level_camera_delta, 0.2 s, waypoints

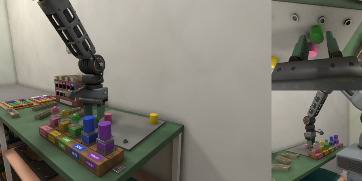R -158 192 564, 0 100 0, -95 0 32, 42. Base. Camera 250, 0 18 98, 100 1 0

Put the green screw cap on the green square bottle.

R500518500500500500500
